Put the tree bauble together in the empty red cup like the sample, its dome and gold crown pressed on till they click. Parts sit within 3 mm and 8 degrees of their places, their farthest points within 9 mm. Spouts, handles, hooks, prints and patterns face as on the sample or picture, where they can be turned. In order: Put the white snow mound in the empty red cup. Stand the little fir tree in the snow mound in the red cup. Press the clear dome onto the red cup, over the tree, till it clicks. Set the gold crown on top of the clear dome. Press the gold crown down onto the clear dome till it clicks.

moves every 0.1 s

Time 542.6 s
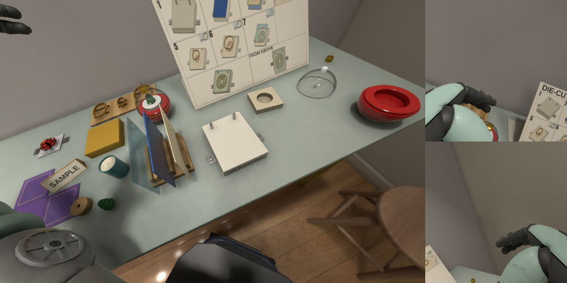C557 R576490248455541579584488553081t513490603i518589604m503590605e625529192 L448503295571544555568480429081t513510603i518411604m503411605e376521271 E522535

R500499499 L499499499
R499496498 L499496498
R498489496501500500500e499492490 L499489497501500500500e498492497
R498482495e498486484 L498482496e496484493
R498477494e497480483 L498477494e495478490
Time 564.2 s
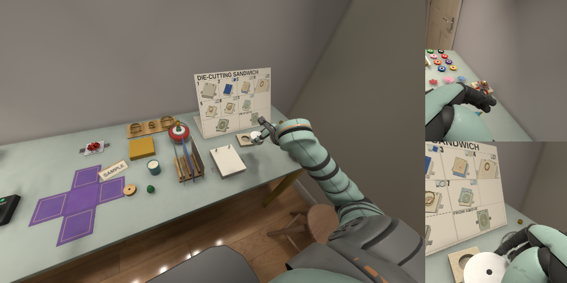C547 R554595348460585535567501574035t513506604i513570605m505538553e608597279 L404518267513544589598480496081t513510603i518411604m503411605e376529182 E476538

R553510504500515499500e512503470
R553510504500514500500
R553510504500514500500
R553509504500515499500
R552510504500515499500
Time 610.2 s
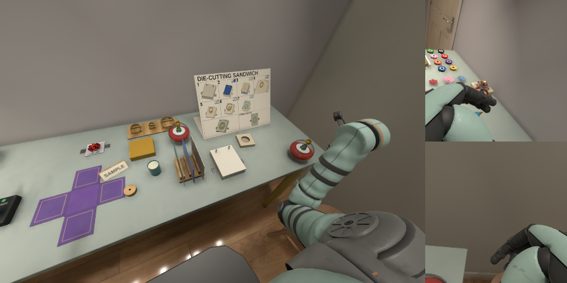C547 R619589333505586551600499492019t512518604i513561605m505537563e573617284 L403519268512544589598480496081t513510603i518411604m503411605e376530182 E476538

hold
hold
hold
hold
hold
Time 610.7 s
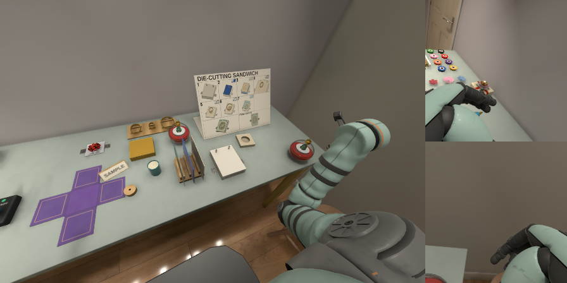C547 R619589333505586551600499492019t512518604i513561605m505537563e573617284 L403519268512544589598480496081t513510603i518411604m503411605e376530182 E476538

done
